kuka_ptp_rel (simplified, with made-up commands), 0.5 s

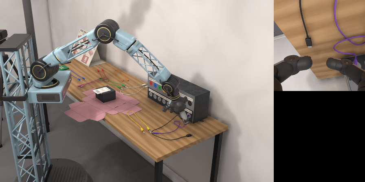R joints 17 53 2 80 20 32 -137, 914 -178 100, 33 13 -93, -27 96 4, 26, tips 0 -26 158, 30 123 159, 0 23 160, -30 125 157. Torso joints 537. Base. Camera 611 -1929 1112, 1 91 -42, 100 -1 0

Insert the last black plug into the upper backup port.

PTP_REL {A1 1.61, A2 0.31, A3 0.24, A4 -0.97, A5 0.68, A6 0.36, A7 1.04}
